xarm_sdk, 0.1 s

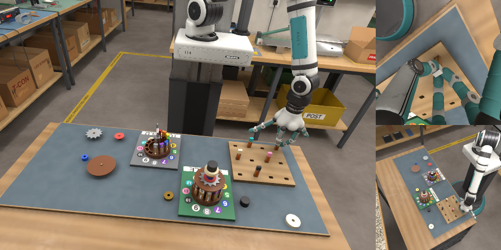R 396 347 71, 0 0 -100, 100 2 0, 8, tips 0 -12 147, 113 -36 129, 7 9 148, -8 10 147, -110 -36 132. Base. Camera 1102 -19 639, -80 0 -60, -6 99 8
arm.set_servo_cartesian([396.1, 346.9, 70.7, -179.9, 0.2, 91.1])
arm.set_gripper_position(44)
arm.move_thumb(0.0, -11.9, 147.4)
arm.move_index(112.6, -36.4, 129.2)
arm.move_middle(6.7, 9.5, 147.7)
arm.move_ring(-7.6, 10.4, 147.1)
arm.move_little(-110.2, -35.6, 131.7)
base.move(0.0, 0.0, 0.0)

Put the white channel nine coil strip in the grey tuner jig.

arm.set_servo_cartesian([396.2, 347.0, 70.4, -179.9, 0.2, 91.1])
arm.set_gripper_position(0)
arm.move_thumb(0.0, 2.1, 138.4)
arm.move_index(106.8, -34.5, 134.0)
arm.move_middle(-1.3, -1.5, 139.7)
arm.move_ring(-0.6, 0.4, 140.1)
arm.move_little(-105.2, -34.6, 135.7)
base.move(0.0, 0.1, 0.0)
